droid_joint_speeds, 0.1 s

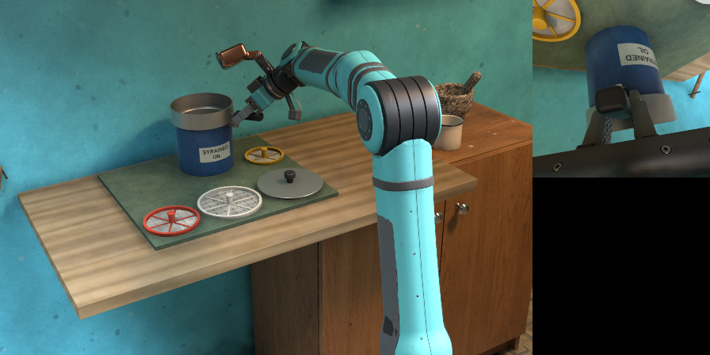R joints -6 10 93 47 55 -75, 833 221 156, 36 65 -67, -87 49 0, 22. Base. Camera -861 366 827, 89 -11 -44, -14 -99 -4

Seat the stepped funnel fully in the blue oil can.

[0.00, 0.01, -0.02, -0.06, 0.02, 0.05, 1.00, 0.000, 0.000, 0.00]
